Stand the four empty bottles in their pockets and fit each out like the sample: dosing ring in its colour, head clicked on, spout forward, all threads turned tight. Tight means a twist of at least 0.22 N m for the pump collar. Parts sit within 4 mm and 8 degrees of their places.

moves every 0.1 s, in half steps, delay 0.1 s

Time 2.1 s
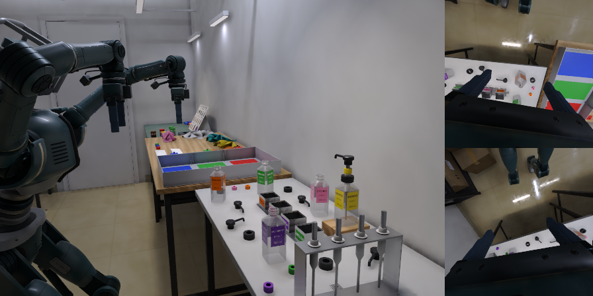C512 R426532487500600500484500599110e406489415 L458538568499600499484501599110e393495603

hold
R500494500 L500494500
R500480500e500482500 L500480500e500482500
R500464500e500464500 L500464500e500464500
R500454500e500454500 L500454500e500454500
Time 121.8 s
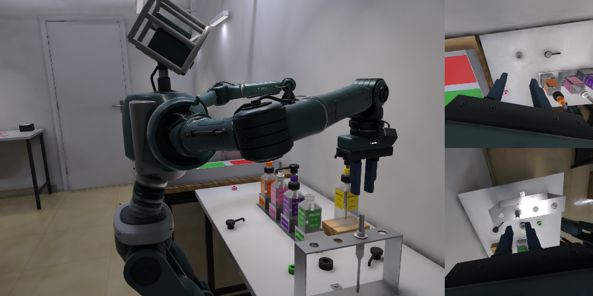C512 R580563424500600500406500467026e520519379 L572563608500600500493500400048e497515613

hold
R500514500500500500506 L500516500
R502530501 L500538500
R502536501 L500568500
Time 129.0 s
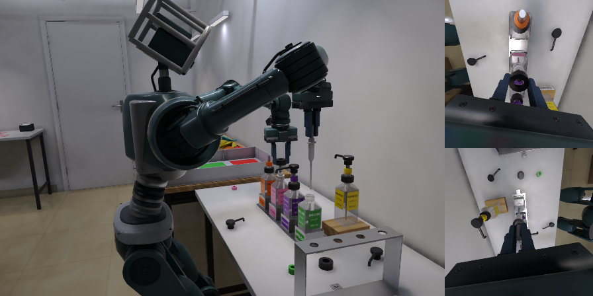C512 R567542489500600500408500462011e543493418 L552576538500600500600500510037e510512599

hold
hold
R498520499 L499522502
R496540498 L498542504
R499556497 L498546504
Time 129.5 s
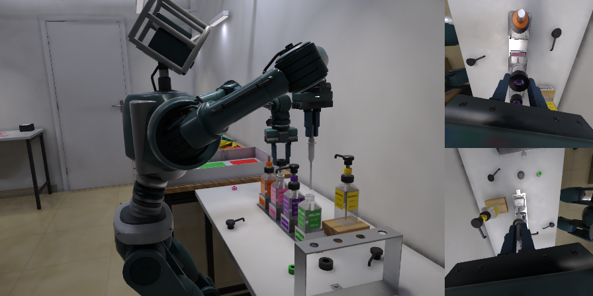C512 R567544489501600500408500462011e544494417 L552578538500600500600500510037e510513600

R501564498 L499536502
R502574501 L498524499
R500578500 L500516500
R500568500 L500508500
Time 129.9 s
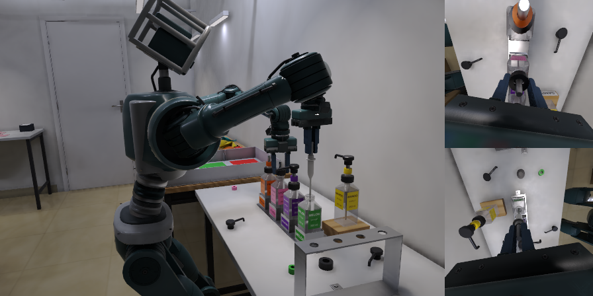C512 R567557489500600500408500462011e546499416 L552586539500600500600500510037e510517600

R500558500 L498504499
R500548500
R500544500 L498502499
R502550501 L498504499
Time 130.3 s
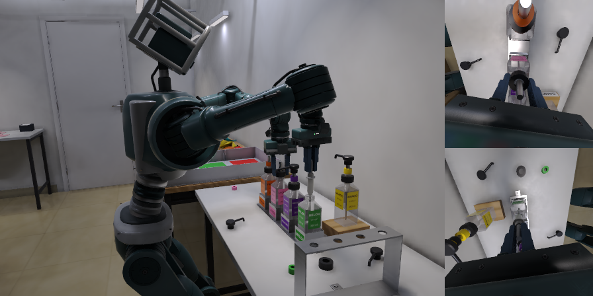C512 R567570489500600500408500461011e548505416 L552587539500600500600500510037e511517600

R500558500e508518506
R500550500e506514505 L500506500
R500534500
R500518500
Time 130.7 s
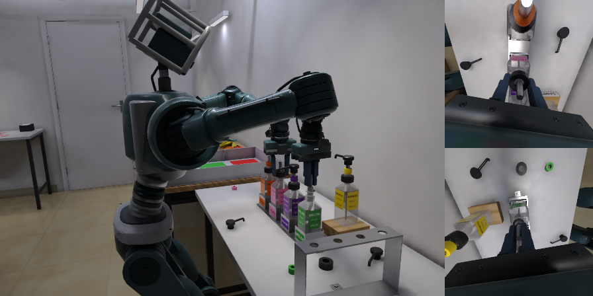C512 R567581489500600500408500461011e550508417 L552587539500600500600500510037e510518600

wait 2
L500502500
L500498500
hold
L499498497
hold
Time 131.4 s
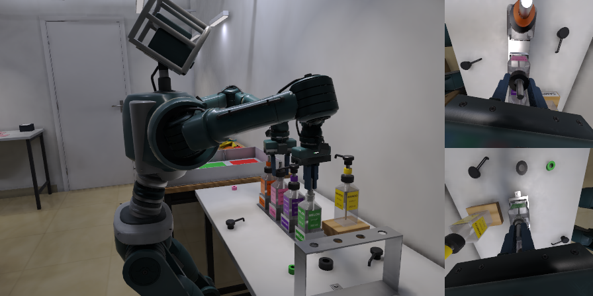C512 R567583489500600500408500461011e550509417 L551587539500600500600500510037e511518600

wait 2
L500504500
L500506500
L500506500
hold
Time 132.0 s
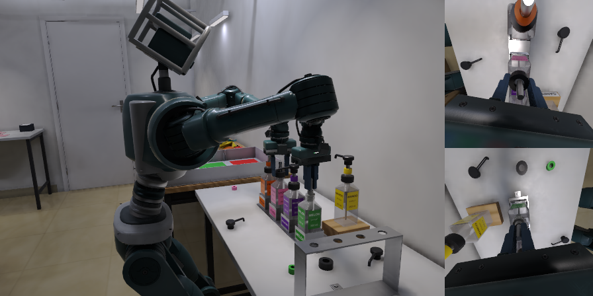C512 R567583489500600500408500461011e550509417 L551587538500600500600500510037e511518600

hold
hold
hold
hold
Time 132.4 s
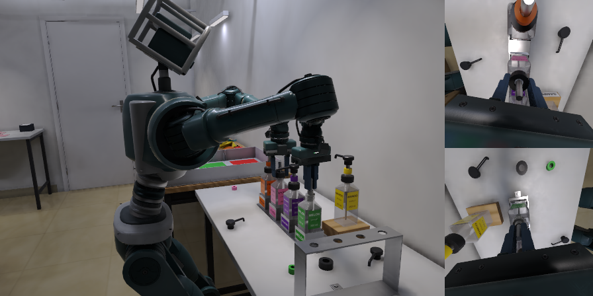C512 R567583489500600500408500461011e550509417 L551588538500600500600500510037e511518600

R500500500
hold
hold
hold
R500500500500500500515
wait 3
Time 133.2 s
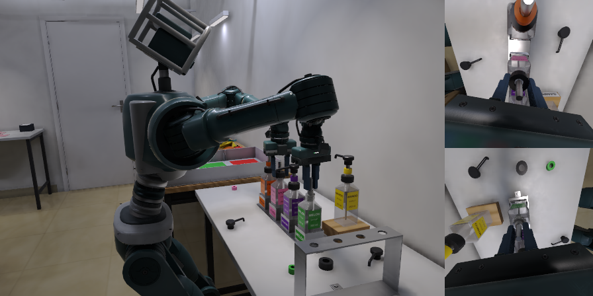C512 R567583489500600500408500461022e550509417 L551588538500600500600500510037e511518600

R500492500 L500502500
R500476500 L500504500
R501456494500496500531 L500504500500510500500
R501442476500484500500 L500504500500536500500
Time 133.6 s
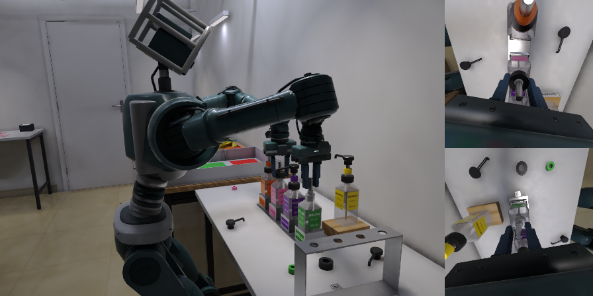C512 R567581489500600500408500461026e550508417 L551588538500600500600500510037e511518600

R504450451500464500500 L499504502502566501500
R508492421500434500500 L499504502502594501500
R510538402499412502500 L500504500502614501500
R510570404499404502500e465546427 L500504500502620501500
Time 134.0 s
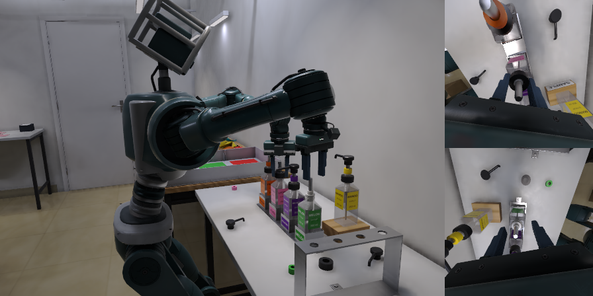C512 R568572479501600500422501438057e545508407 L551588539500600500594500467037e511519600

R507586419498402499500e469544442 L499504502502622501500
R506598434498400499500e478544460 L499502502500622500500
R505606449500400500500e487546476 L499502502500622500500
R505610462500404500500e495542487 L500504500502620501500
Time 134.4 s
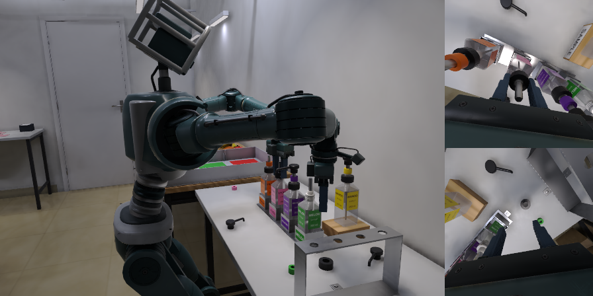C512 R570590461500600500481500402057e538518395 L551588539500600500535500406037e511521600

R502606474500410500500e504536500 L500504500502620501500
R501590485500428500500 L499504502502620501500
R501568494501450498500 L499504502502620501500
R501542498501476498500 L500504500502620501500
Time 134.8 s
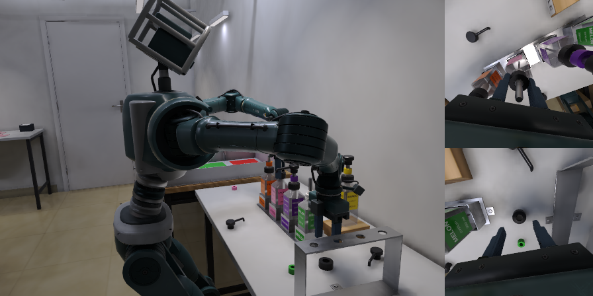C512 R570612455499600500544500410057e539526394 L551588539500600500450500413037e511522601

R502522501 L500504500502620501500
R502510501 L499504502502622501500
L499504502502620501500e501498498
L500504500502620501500
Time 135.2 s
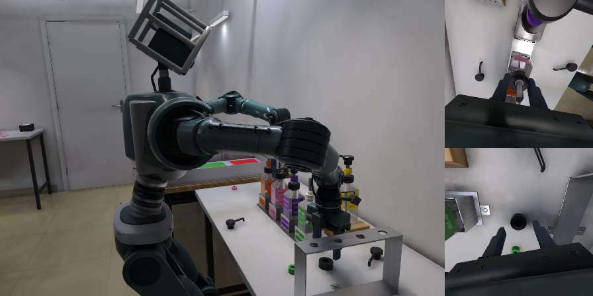C512 R570618455500600500553500415057e540528395 L551588539500600499401500483037e511524601

L498504499504620500500
L498504499503620499500
L500504500502622501500
L500504500502622501500
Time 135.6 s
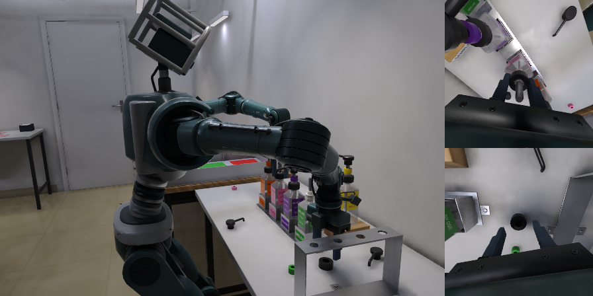C512 R570618455500600500553500415057e540528395 L551588539500600500424501565037e511524601

L500504500502622501500
L500504500502620501500
L500504500502620501500
L500504500503620499500e500498500
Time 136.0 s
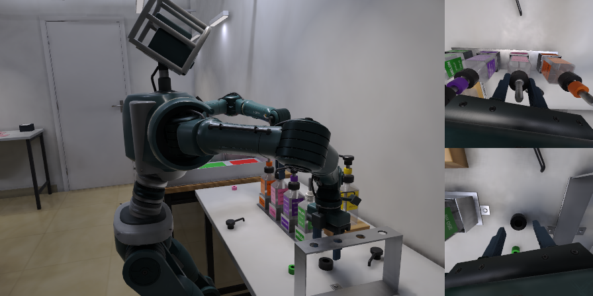C512 R570618455500600500553500415057e540528395 L551589539500600499502501600037e511526601

L500504500503604499500
L500504500503558499500
L500504500500518500500
L500504500500502500500
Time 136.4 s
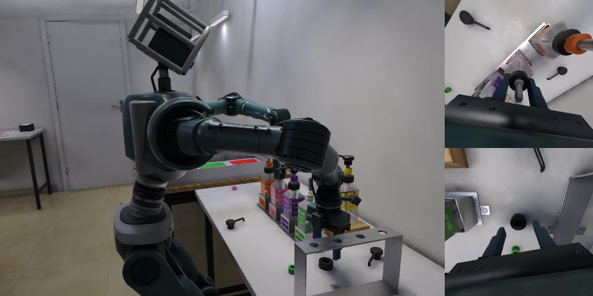C512 R570618455500600501553500415057e540528395 L551589538500600500565500576037e511525601

hold
L500500500
hold
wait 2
L500500500500500500512
